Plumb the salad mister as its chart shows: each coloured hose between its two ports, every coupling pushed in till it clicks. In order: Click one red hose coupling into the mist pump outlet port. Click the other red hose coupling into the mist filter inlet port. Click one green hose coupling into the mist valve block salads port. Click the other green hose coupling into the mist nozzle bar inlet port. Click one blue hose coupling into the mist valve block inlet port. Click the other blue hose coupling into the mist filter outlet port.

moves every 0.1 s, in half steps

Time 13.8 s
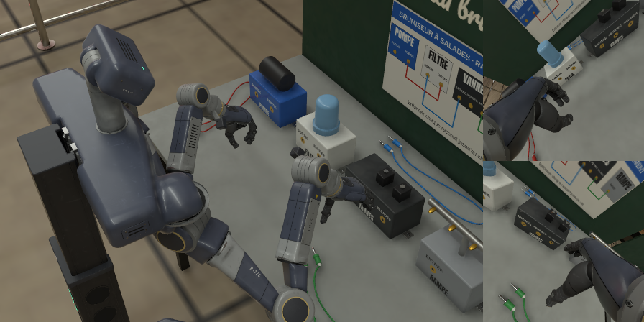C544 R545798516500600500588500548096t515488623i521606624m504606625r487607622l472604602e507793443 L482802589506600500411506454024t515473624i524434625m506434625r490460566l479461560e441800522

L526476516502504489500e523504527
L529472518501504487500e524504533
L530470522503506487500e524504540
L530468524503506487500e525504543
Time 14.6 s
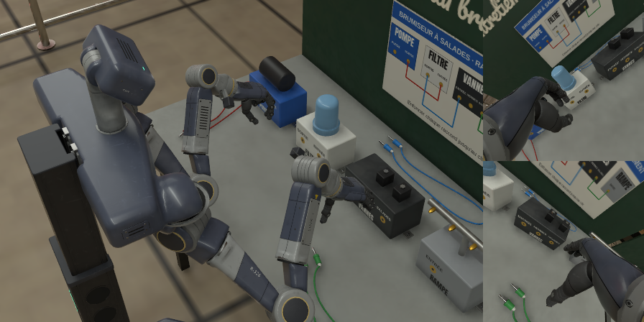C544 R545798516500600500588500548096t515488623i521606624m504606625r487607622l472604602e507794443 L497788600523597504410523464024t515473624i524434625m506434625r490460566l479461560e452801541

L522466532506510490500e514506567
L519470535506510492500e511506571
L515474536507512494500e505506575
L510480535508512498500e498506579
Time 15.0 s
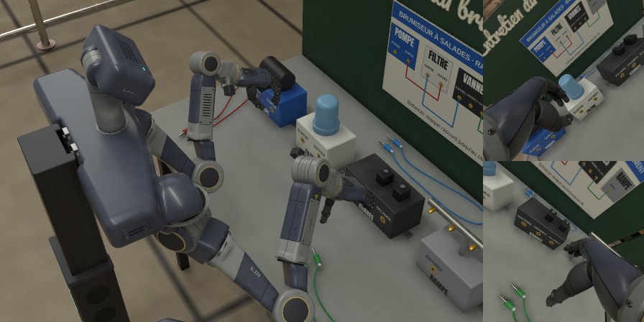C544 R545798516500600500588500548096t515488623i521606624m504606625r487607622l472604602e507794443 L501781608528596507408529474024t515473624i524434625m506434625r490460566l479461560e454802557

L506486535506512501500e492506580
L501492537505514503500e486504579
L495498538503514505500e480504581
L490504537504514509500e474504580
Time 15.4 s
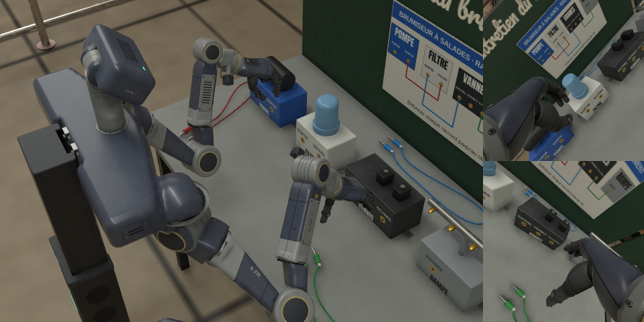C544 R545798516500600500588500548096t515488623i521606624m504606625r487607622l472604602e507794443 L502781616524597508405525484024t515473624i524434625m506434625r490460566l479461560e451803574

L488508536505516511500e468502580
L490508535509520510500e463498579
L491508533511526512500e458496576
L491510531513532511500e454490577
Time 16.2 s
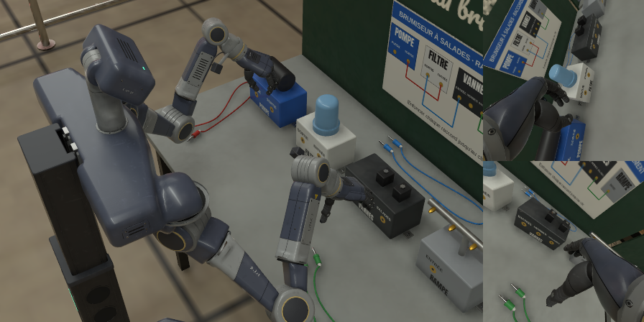C544 R545798516500600500588500548096t515488623i521606624m504606625r487607622l472604602e507794443 L498786630512597519405505530024t515473624i524434625m506434625r490460566l479461560e431799608

L471536532507534513500e433478557
L463542534503530514500e430476550
L455548535499526515500e428476542
L447550535495522514500e428476536
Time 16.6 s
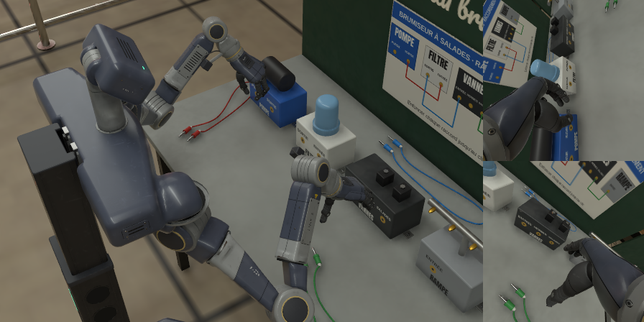C544 R545798516500600500588500548096t515488623i521606624m504606625r487607622l472604602e507793443 L490796637505598520414494551024t515473624i524434625m506434625r490460566l479461560e416794619

L440552535491516513500e427478530
L434550534488512511500e427476523
L432548533488510509500e430476519
L429546529487506507500e433478512
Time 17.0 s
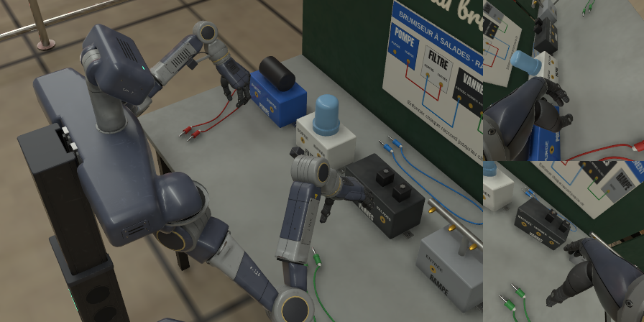C544 R545798516500600500588500548096t515488623i521606624m504606625r487607622l472604602e507794443 L476808645498599512421491561024t515473624i524434625m506434625r490460566l479461560e399789624

L428544525485502508500e438480507
L429540523485500506500e444478505
L433536520486498503500e447480502
L436532517488496503500e452482499
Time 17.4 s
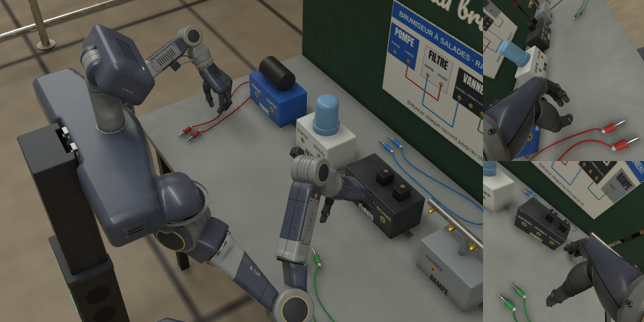C544 R545798516500600500588500548096t515488623i521606624m504606625r487607622l472604602e507794443 L460817650495600501422495562024t515473624i524434625m506434625r490460566l479461560e386785625

L442528514490496502500e460484497
L447524512490496502500e464486496
L455520509492494502500e470488497
L462516505494494501500e476492495
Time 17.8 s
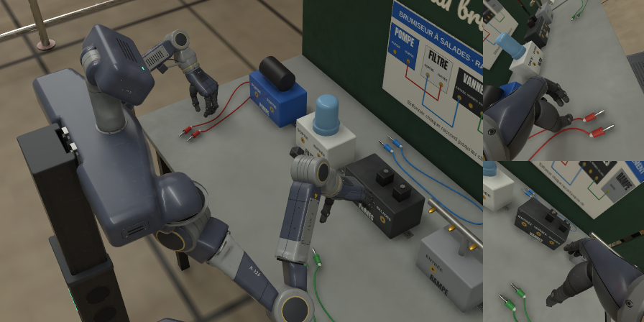C544 R545798516500600500588500548096t515488623i521606624m504606625r487607622l472604602e507794443 L448823652493600494419498559024t515473624i524434625m506434625r490460566l479461560e377782623

L470512503496496499500e483492498
L478508503496498499500e489494498
L486502501e496496501
hold
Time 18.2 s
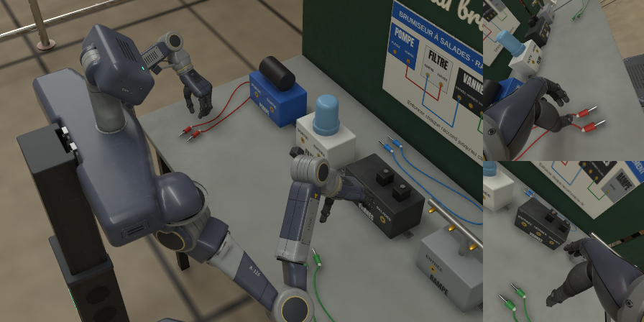C544 R545798517500600500588500548096t515488623i521606624m504606625r487607622l472604602e507794443 L443825653494599490418500558024t515473624i524434625m506434625r490460566l479461560e374781623

hold
hold
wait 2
L501498494
hold
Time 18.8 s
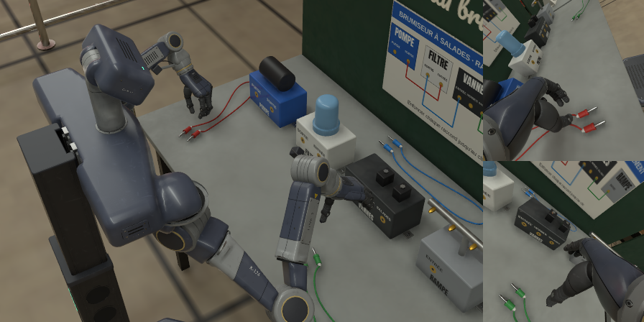C544 R545798517500600500588500548096t515488623i521606624m504606625r487607622l472604602e507794443 L444825653494599491418500558024t515473624i524434625m506434625r490460566l479461560e374781623

hold
L500498498
hold
L500500498
L497514495
L496534493500502500500
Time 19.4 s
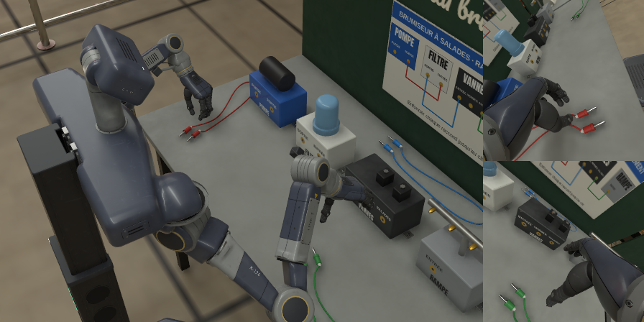C544 R545798516500600500588500548096t515488623i521606624m504606625r487607622l472604602e507794443 L443827652494599490418500558024t515473624i524434625m506434625r490460566l479461560e374782622

L494554491500506500500
L494566491500506500500
L494560491502504500500e506518492
L494548493
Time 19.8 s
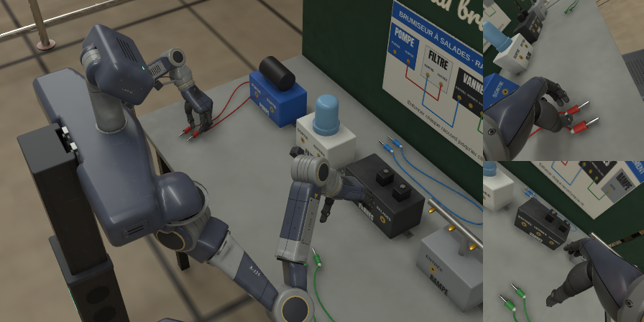C544 R545798517500600500588500548096t515488623i521606624m504606625r487607622l472604602e507794443 L442841651493599491421500561024t515473624i524434625m506434625r490460566l479461560e375787620

L497532495
L497520497
hold
L498502499
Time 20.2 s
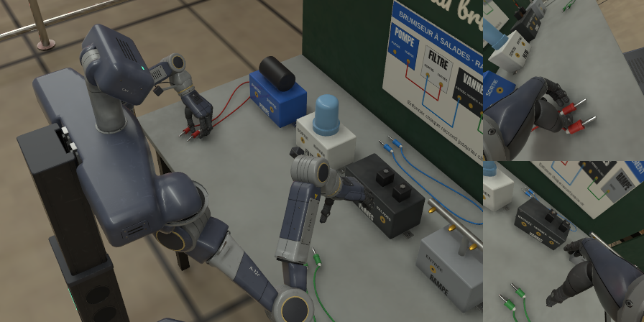C544 R545798516500600500588500548096t515488623i521606624m504606625r487607622l472604602e507793443 L442844650494599491421500561023t515473624i524434625m506435625r490460566l479461560e375789619

L498502499m501498501
hold
Lt500496500i500503500m501502501
L496500499t500494500i500505500m500504501
L494500501i500505500
Lt500495500i500505500m500505500
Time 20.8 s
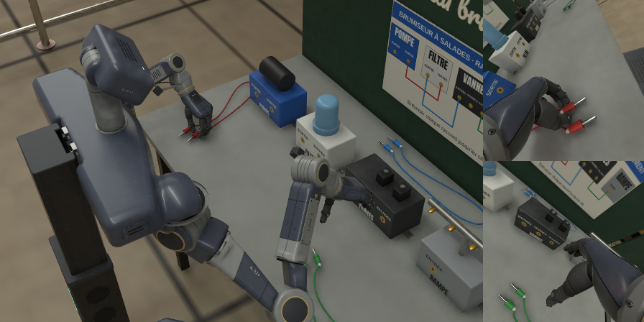C544 R545798516500600500588500548096t515488623i521606624m504606625r487607622l472604602e507794443 L442844651494599491421500561015t515468625i524438625m506438625r490460566l479461560e375789619

Lt500495500i500505500m500505500
Lt500500499i500501500m500505500
Lt500495498i499502499m500501499
Lt501488496i499505498m499503498r500500498l500500498
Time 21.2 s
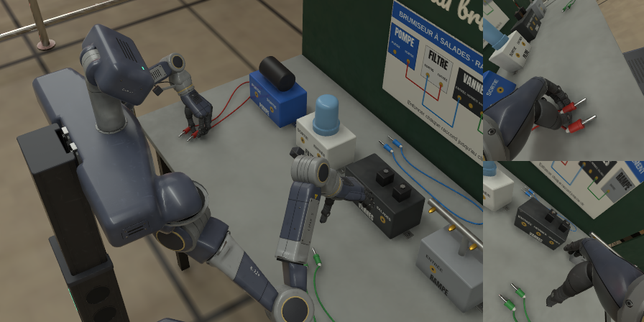C544 R545798516500600500588500548096t515488623i521606624m504606625r487607622l472604602e507794443 L442844651494599491421500561013t515468624i524440626m507441625r490460566l479461560e375788619

Lt502481494i499508497m499505497r500500497l501500497
Lm499507497
Li498509497r500500497l501499497
Lr500500497
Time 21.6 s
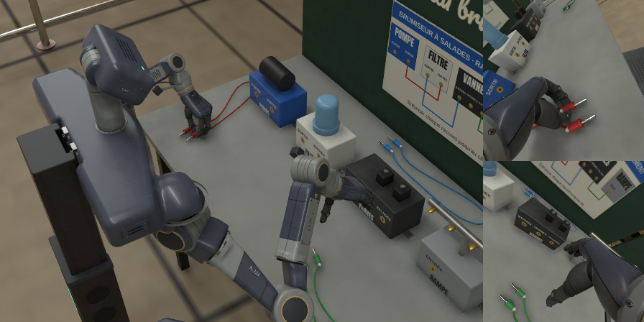C544 R545798516500600500588500548096t515488623i521606624m504606625r487607622l472604602e507794443 L442844651493599491421500561010t515465624i524440625m506441624r491460563l479460556e375788619

Lt502486495i498508497l500500498
L500496500t502484494i499509497r499500497l500500498
L506478499l500500498
L516458496500496500500t501489497i499506498m500504498r500500497l500499498
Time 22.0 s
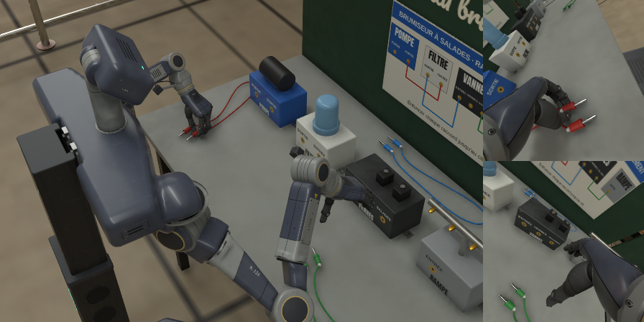C544 R545798517500600500588500548096t515488623i521606624m504606625r487607622l472604602e507794443 L442843651493599491421500561009t515465624i525440625m506441625r490460560l479460554e375788619

L526456496501476504500r500499497l500499498
L530464497504450507500m500505498e480498492
L532472497504436509500l500499499e472502486
L528478495504432509500e476506485
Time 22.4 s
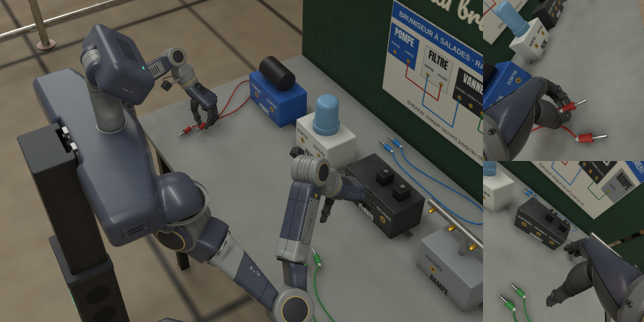C544 R545798516500600500588500548096t515488623i521606624m504606625r487607622l472604602e507794443 L448836651491599491408496539010t515465624i524440625m506440625r490459557l478459552e371787618

L528484497502430510500t502487496i498508498m500506498r500499499l500499499e482506486
L528486497500430510500t502485495i498508497m500507497
L526488498498430511500t502484494i498509497m500508497r500498499
L526488498498430511500i498510497
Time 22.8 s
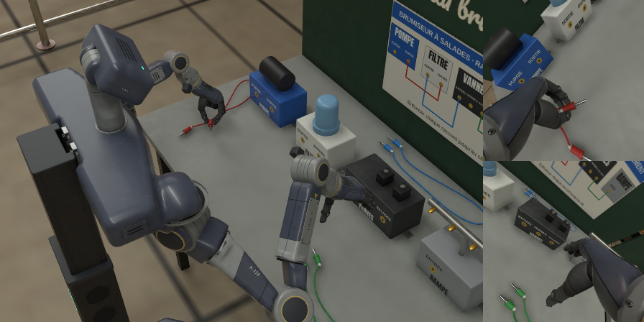C544 R545798516500600500588500548096t515488623i521606624m504606625r487607622l472604602e507793443 L455832651489598486403486481010t515465624i524440625m506440625r490458556l478458551e369788616

L526488498496430511500
L524490498496430509500e520492516
L524492498494430510500
L524492498494430508500
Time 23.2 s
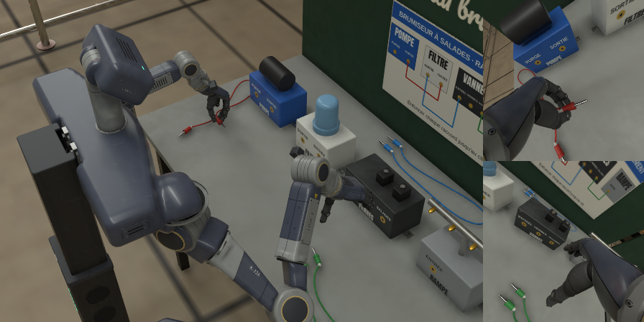C544 R545798516500600500588500548096t515488623i521606624m504606625r487607622l472604602e507793443 L460830650491597477427478435009t515465624i524440626m506440625r490457556l478458551e373787619

L524490498491428506500
L522492499491428506500e546498520
L522494499491430506500e548496519
L524492498490430502500e551498517
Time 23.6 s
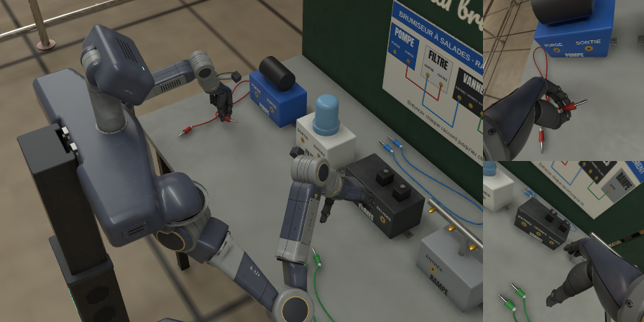C544 R545798516500600500588500548096t515488623i521606624m504606625r487607622l472604602e507794443 L465829650500595469466471411009t514465624i524440626m506440625r490457556l478458551e383787622

L526492496490430500500e554500512
L526492496490430500500t502485495i499509497m500507497e556502509
L526494496489432498500t502487496i499508497e555502507
L526494496489436498500t502488496i499507497m500506497e552502504
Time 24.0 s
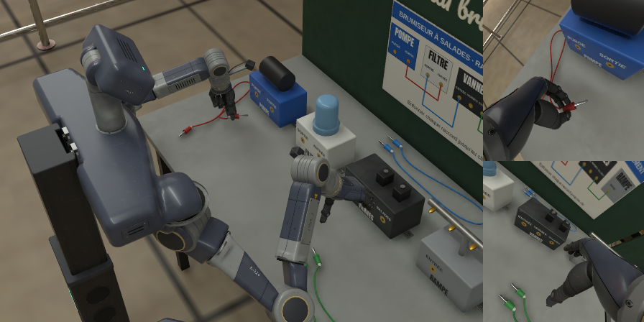C544 R545798516500600500588500548096t515488623i521606624m504606625r487607622l472604602e507794443 L472827650517592466515463408009t514465624i524440626m506440625r490457556l478458551e394788624

L524494496491448498500t502489497i498507498m500506498e546500502
L518496496495464497500
L508496498498480499500
hold
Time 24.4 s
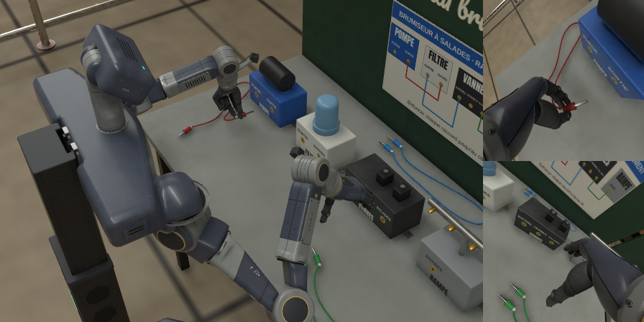C544 R545798516500600500588500548096t515488623i521606624m504606625r487607622l472604602e507794443 L477826650531590469545458422010t515465624i524441626m507440625r490457556l478458551e400788624

hold
hold
hold
L507508503500498502500
L519516510499494504500
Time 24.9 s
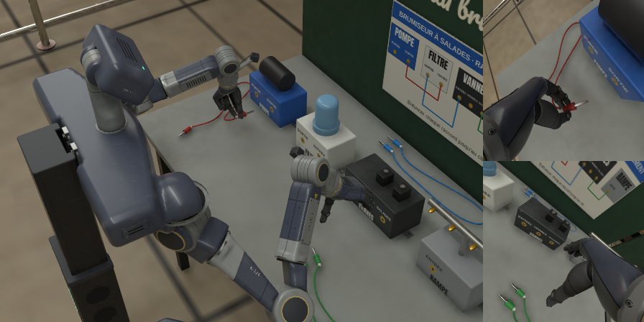C544 R545798516500600500588500548096t515488623i521606624m504606625r487607622l472604602e507794443 L478827650530590469546458422010t515465624i524441626m507440625r490457556l478458551e401788625

L533526519496488507500
L545530526494482510500
L550524527496486509500t502486496i499508497m499507497
L545514526497492505500t502485495
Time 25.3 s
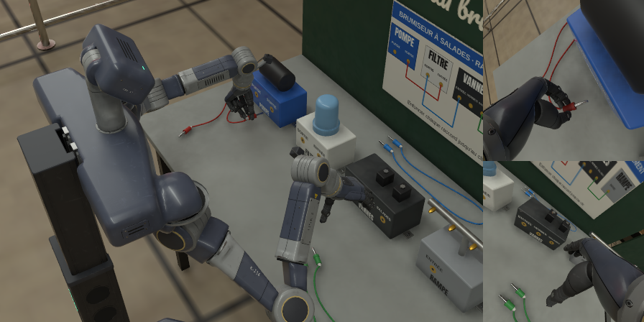C544 R545798516500600500588500548096t515488623i521606624m504606625r487607622l472604602e507794443 L487833656527591468557458429010t515465624i524441626m506441625r490457556l478458551e415785625

L533504519t502483494i498509496m499508496
L523498511t502482494
L516498508502500500500t502485495i498508497m500507497
L514498507t502488496i499507498m500506498
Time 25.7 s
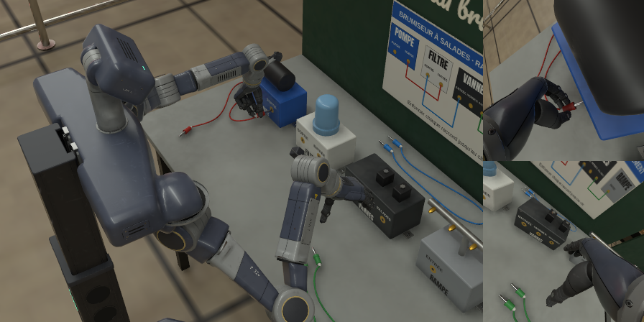C544 R545798516500600500588500548096t515488623i521606624m504606625r487607622l472604602e507794443 L493834659527591468558458430009t515465624i524441625m506441625r490457556l478458551e423781625

L510498506
L505498503
hold
hold
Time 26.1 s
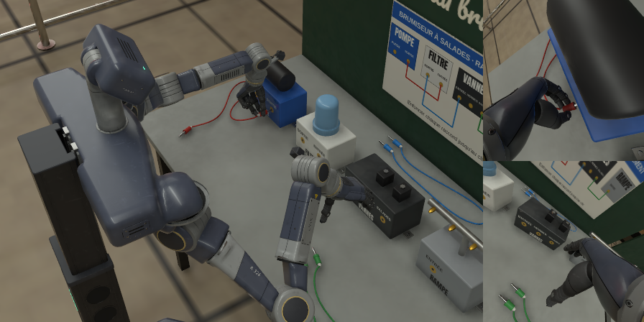C544 R545798516500600500588500548096t515488623i521606624m504606625r487607622l472604602e507794443 L495834660527591468558458430010t515465624i524441626m506441626r490457556l478458551e425780625

hold
hold
hold
L498500499
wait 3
Lt503479492i498511496m500510495r500500501l501501501
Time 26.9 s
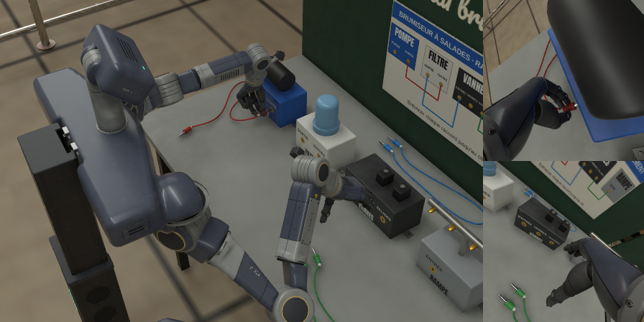C544 R545798516500600500588500548096t515488623i521606624m504606625r487607622l472604602e507794443 L495834660527591469558458430010t515465624i524441626m506441626r490457556l478458551e425780625

L500498500t504469486i497516493m499515492
L502496500t504468485i496517493m499516492
L506496501r499500499
L511498502
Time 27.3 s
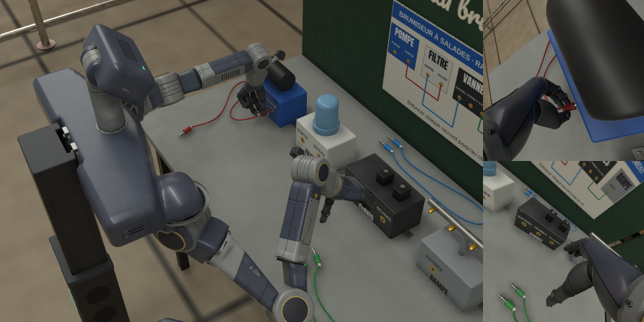C544 R545798516500600500588500548096t515488623i521606624m504606625r487607622l472604602e507794443 L496834661527591468558459430008t514464624i523441625m506441625r490457557l479459552e426780624

L515498505t506467484i497518493m500516492l500499499
L520496506t507463481i497520492m499519490
L520496506t507460477i496523490m499521488
L521496503t507458475i496524489m496522488
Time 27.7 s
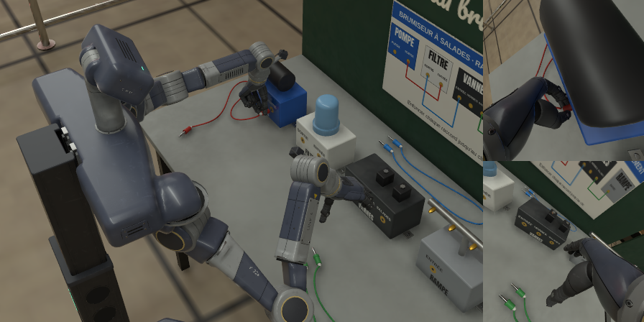C544 R545798516500600500588500548096t515488623i521606624m504606625r487607622l472604602e507794443 L497834662526591468559459431008t514464624i525442625m509441625r490457556l478458551e430778624

L526494504t507457475
L526494506i494523489m498523487
L526496506
L517498504
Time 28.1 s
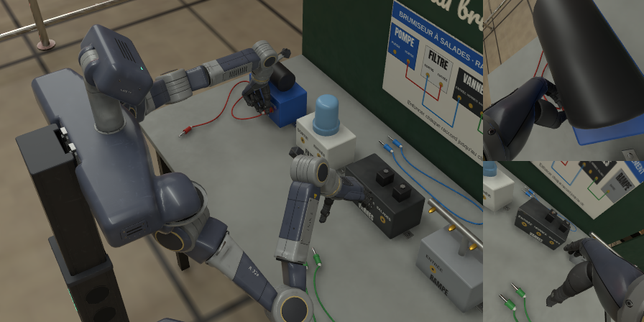C544 R545798516500600500588500548096t515488623i521606624m504606625r487607622l472604602e507794443 L500834663526591468559459431007t513463624i523441626m506441625r490457556l478458551e433776623

hold
hold
hold
L504498499t508459477m499523488e499492506
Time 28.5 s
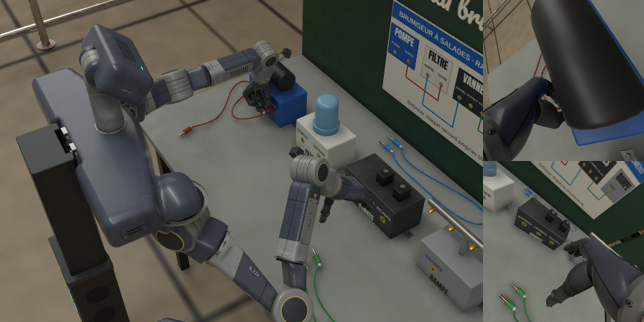C544 R545798516500600500588500548096t515488623i521606624m504606625r487607622l472604602e507794443 L500834663526591468559459431007t513463624i523441626m506441625r490457556l478458551e433776623

L498498499500500500500t506469485i498517492m499516491r500501502l500501501e495494505
L497498497t503491496i500504497m500503497r500501503l501502505
Lt502507500i501494499m501494499r500502508l501502506
Lt502510501i500493500m501493500r500501505l501502507
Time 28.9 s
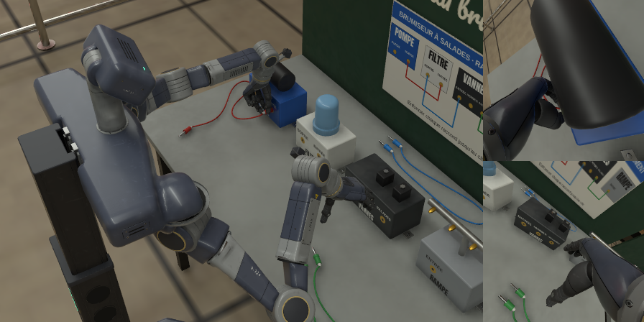C544 R545798516500600500588500548096t515488623i521606624m504606625r487607622l472604602e507794443 L500834663526591468559459431009t513464623i524440625m506439625r490458558l478460553e432776624

L494496499t502511501i500493500m501493500
L480484501t501506501i500496501r500500502
L462470503502504500500i500499500m500499500l500500501
L449468502504524501500t500499500i500501500m500501500r500500502
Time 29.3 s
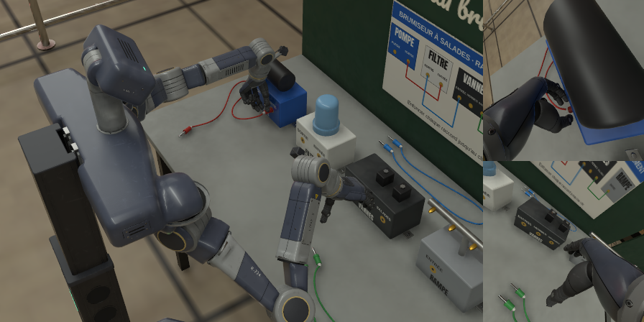C544 R545798516500600500588500548096t515488623i521606624m504606625r487607622l472604602e507794443 L496830663526591469558459430027t515474624i524432625m507432625r490459564l479461559e427776626

L440474500507546503500r500500502
L442482497507560503500
L450486497509564502500e429506511
L456490496510566500500e430506506
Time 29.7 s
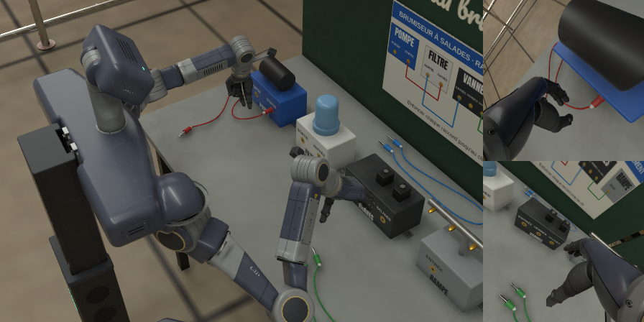C544 R545798516500600500588500548096t515488623i521606624m504606625r487607622l472604602e507794443 L483826663511594467525465410025t515473624i524433625m507433625r490459566l478461559e411779629

L455492494510566498500e429508503
L455494494510566498500e429512496
L457494494509566496500e430510492
L459496493507566494500e432510489
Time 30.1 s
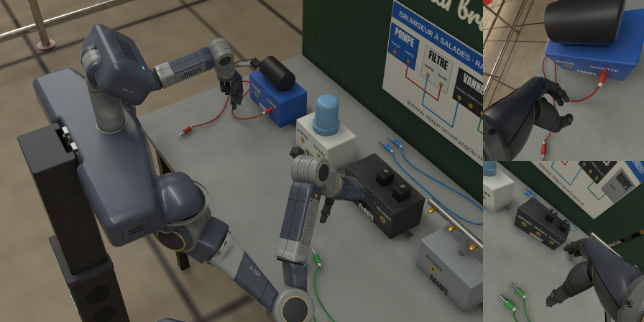C544 R545798516500600500588500548096t515488623i521606624m504606625r487607622l472604602e507794443 L474825662497596472477472407024t515473624i524433625m507433625r490459566l478461559e394781628

L457496494507566494500e435510485
L457496494509568494500e438510482
L459496493506568492500e442508479
L459498493504566491500e450508479
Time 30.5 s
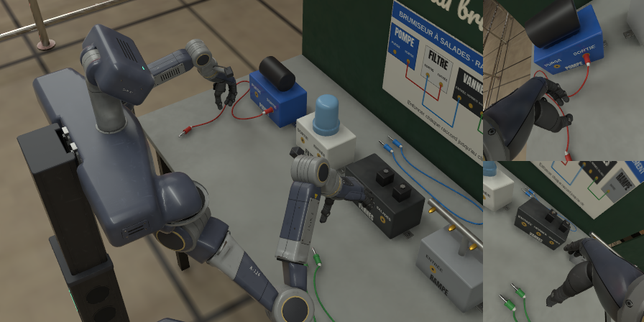C544 R545798516500600500588500548096t515488623i521606624m504606625r487607622l472604602e507794443 L466825662490598480437479425024t515473624i524433625m507433625r490459566l478461559e380783624

L457498494504566489500
L455498494502568489500
L455498494502568489500
L455498494502566489500
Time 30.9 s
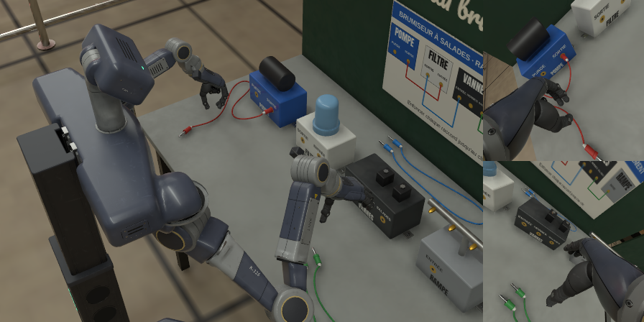C544 R545798516500600500588500548096t515488623i521606624m504606625r487607622l472604602e507794443 L455824661490599489405487471024t515473624i524433625m507433625r490459566l478461559e372785619

L453498493500568490500
L451500493498568490500e497488507
L452500495496568493500
L449500494496566493500
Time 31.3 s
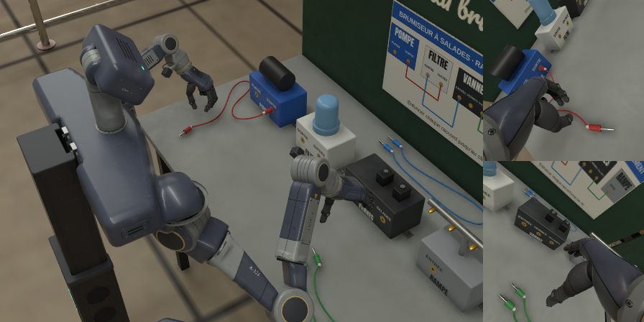C544 R545798516500600500588500548096t515488623i521606624m504606625r487607622l472604602e507794443 L445825660492599492403494522024t515473624i524433625m507433625r490459566l478461559e371784619

L451500493494562493500
L458500496495548495500
L470498495497532497500
L483498496498518499500
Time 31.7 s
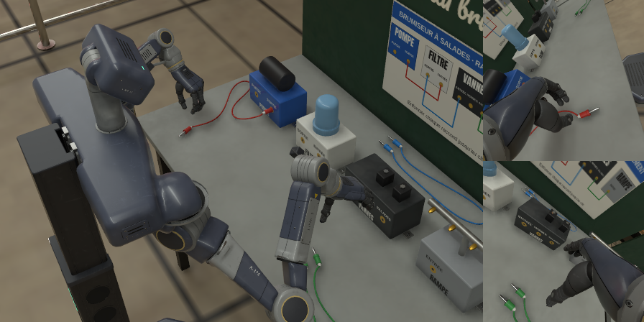C544 R545798517500600500588500548096t515488623i521606624m504606625r487607622l472604602e507794443 L436825659494599491417500555024t515473624i524433625m507433625r490459566l478461559e373782622

hold
hold
hold
L497518497
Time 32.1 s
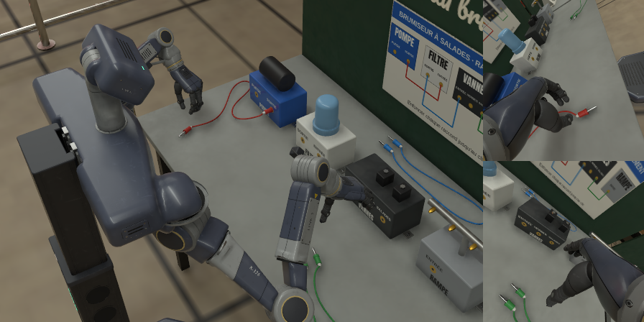C544 R545798517500600500588500548096t515488623i521606624m504606625r487607622l472604602e507794443 L435825659494599490418501558024t515473624i524433625m507433625r490459566l478461559e373781622

L496538493500502502500e501510496
L494556491500504502500e503514493
L494564491502506500500e506520492
L494560491
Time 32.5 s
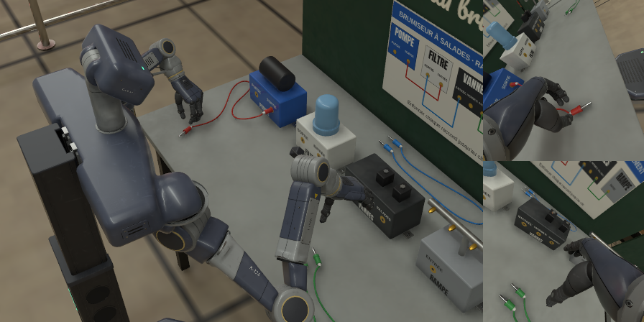C544 R545798516500600500588500548096t515488623i521606624m504606625r487607622l472604602e507794443 L435835658493599491420500560024t515473624i524433625m507433625r490459566l478461559e374785621

L496548493500502500500
L497532495
L499518496
L498508499
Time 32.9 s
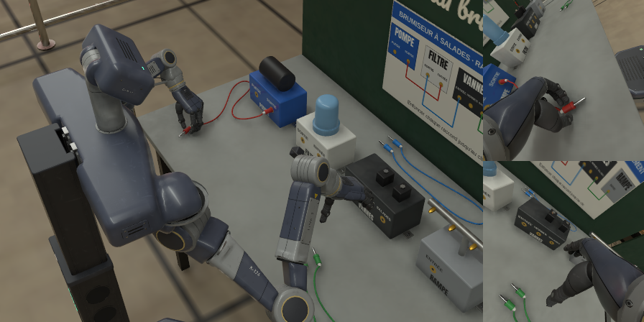C544 R545798517500600500588500548096t515488623i521606624m504606625r487607622l472604602e507794443 L434844657493599491421500561024t515473624i524433625m507434625r490459566l478461559e375788619

L498502499
Lm500500501
hold
Lt500496500i500503500m500502501
Lt500495500i500504500m500503501
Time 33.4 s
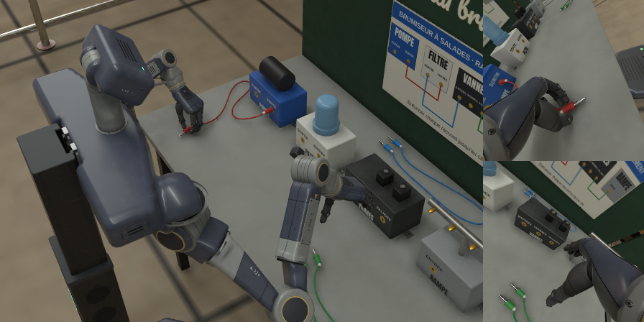C544 R545798516500600500588500548096t515488623i521606624m504606625r487607622l472604602e507794443 L434844657493599491421500561021t515471624i524435625m507434625r490459566l478461559e375788619

Li500504500m500504501
L498502499t500496500i500504500m500504500
Lt500496500i500504500m500504500
Lt500496500i500505500m500504500
